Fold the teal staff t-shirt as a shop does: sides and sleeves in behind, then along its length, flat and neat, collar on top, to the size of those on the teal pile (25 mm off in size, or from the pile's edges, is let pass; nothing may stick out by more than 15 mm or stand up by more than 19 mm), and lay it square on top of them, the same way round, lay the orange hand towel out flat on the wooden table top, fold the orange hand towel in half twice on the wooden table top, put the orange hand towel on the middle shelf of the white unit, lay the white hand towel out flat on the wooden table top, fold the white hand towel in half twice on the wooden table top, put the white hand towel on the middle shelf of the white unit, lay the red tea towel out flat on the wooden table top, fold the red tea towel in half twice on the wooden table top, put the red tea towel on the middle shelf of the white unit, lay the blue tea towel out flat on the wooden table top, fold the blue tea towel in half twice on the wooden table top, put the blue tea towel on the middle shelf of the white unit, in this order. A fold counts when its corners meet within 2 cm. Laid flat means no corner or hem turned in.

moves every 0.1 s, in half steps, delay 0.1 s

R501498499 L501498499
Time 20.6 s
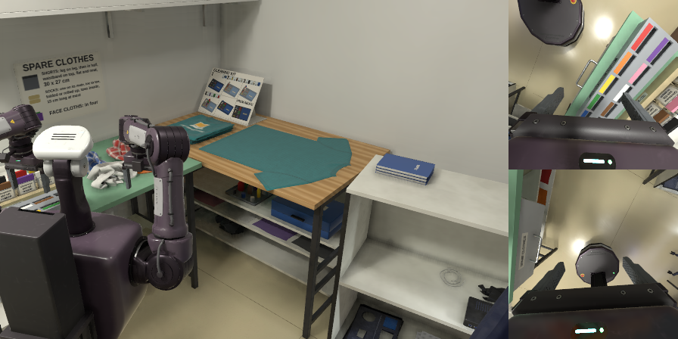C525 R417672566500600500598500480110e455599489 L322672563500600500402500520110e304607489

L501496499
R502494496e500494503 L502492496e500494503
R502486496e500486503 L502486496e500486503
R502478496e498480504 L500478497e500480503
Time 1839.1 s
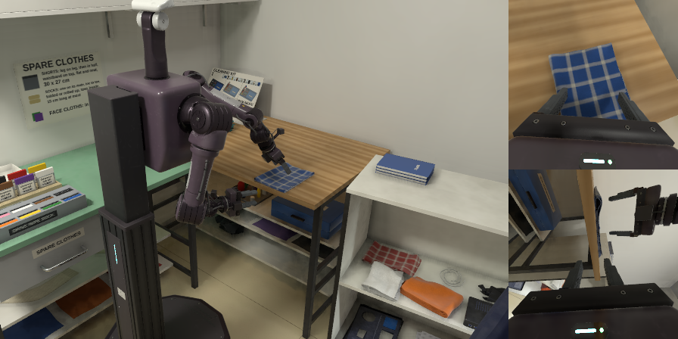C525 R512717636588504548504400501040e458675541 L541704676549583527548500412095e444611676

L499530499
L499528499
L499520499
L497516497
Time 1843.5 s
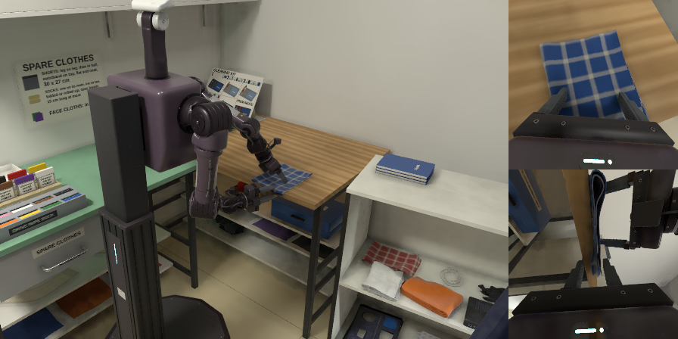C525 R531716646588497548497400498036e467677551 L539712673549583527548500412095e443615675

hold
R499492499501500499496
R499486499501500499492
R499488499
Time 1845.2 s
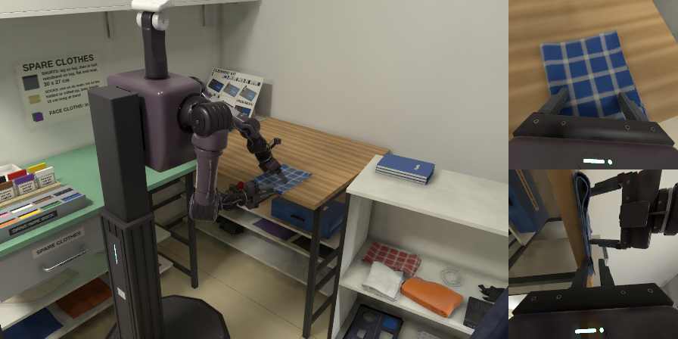C525 R531712646588498548499400499020e468677547 L539712673549583527548500412096e443615675

R505498503497500505500
R503500500497500505500 L496500496
L493500493
R499498499 L493500493
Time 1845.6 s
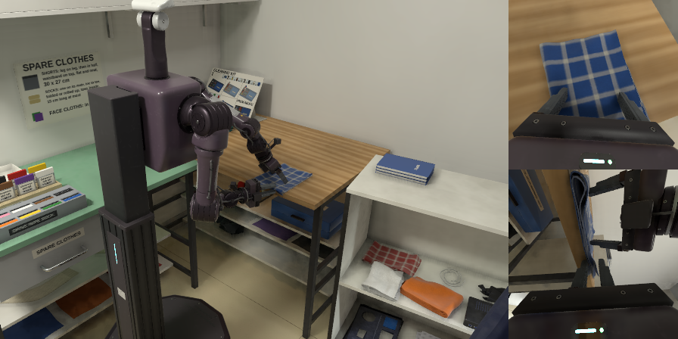C525 R532712647588503548503400501020e469677547 L538712672549583527548500412095e443615675

L493500493
hold
hold
hold
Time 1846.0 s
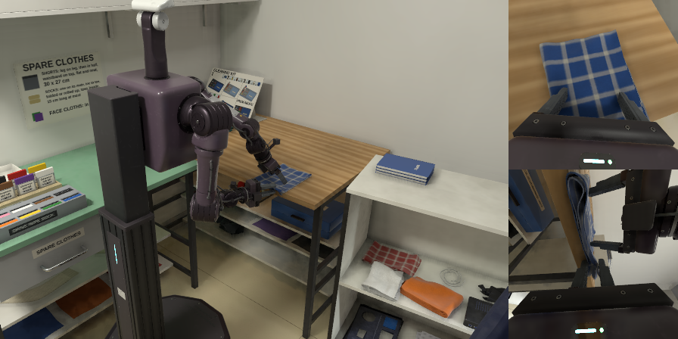C525 R532712647588503548503400501020e469677547 L538712672549583527548500412095e443615676

R497500497500500500503
R493500495500500500508
R488502492 L499498499
R482504489500500500516 L499496499
R480508486 L500488500
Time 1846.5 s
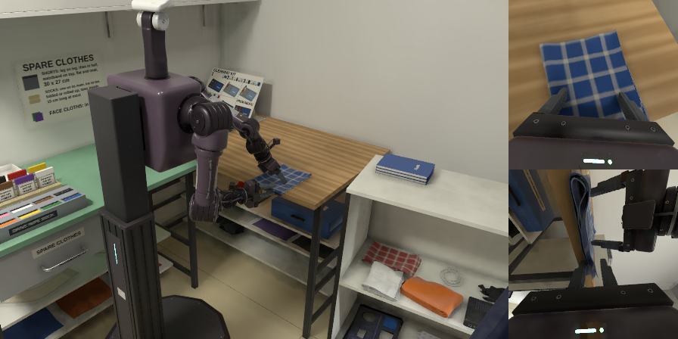C525 R530713645588503548503400502036e467677546 L538712672549583527548500412095e443615676

R478508485500500500508 L501480501
R477512486 L505482506
R478514487500500500508 L511490512
R478518487 L519496521
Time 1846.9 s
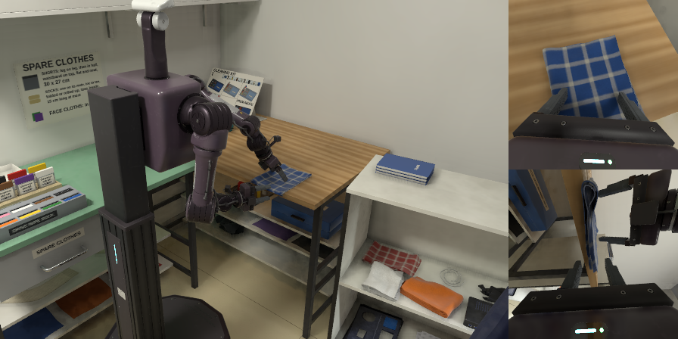C525 R524716642588503548503400502052e465677544 L540709674549583527548500412095e443613676

R478518487500500500504 L525498528
R483516493 L520498522
R490510495 L509500510
R497506497 L501506504
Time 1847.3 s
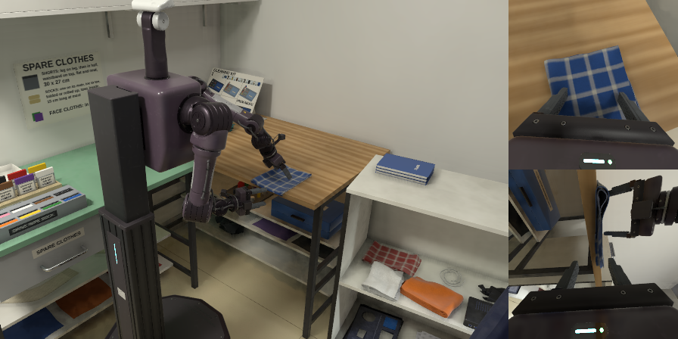C525 R522719641588503548503400502056e463676545 L544709678549583527548500412095e445614674

L499512501500500500500
R499500499 L499512499
R499500499 L499510499
hold
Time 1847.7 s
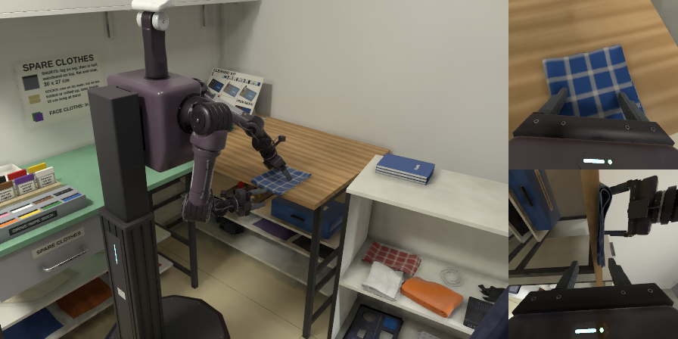C525 R522720641588503548503400502056e463676545 L544712678549583527548500412096e445616673

L499500499
hold
hold
L496500496
L495500494
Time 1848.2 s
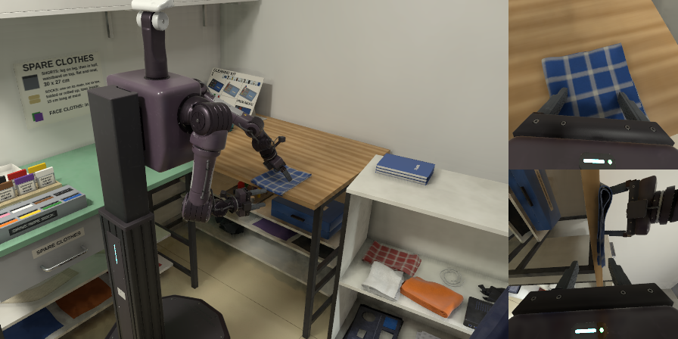C525 R522720641588503548503400502056e463676545 L543712678549583527548500412096e445616673

L492500491
L488500489
L487500488
L489500488
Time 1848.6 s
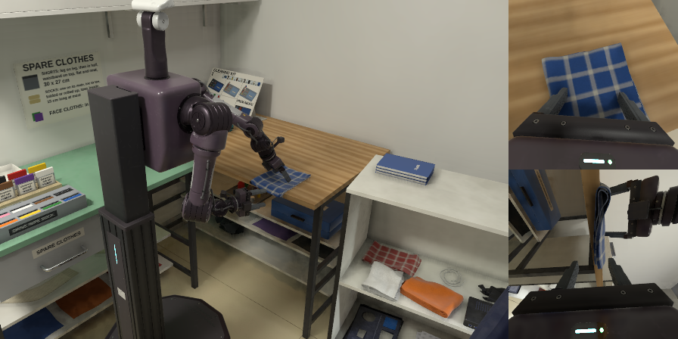C525 R522720641588503548503400502056e463676545 L541712676549583527548500412096e444616674

L492500491
L493500493
hold
hold
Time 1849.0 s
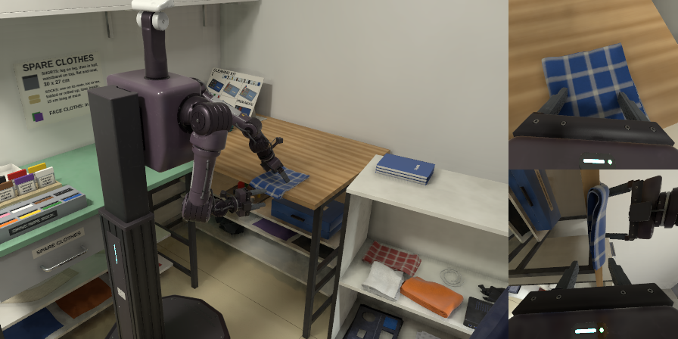C525 R522720641588503548503400502056e463676545 L541712675549583527548500412096e444616674

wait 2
R501498499500500500503
R504496496500500500506 L495500497
R509492495 L493500495
R511492498500500500505 L495498494
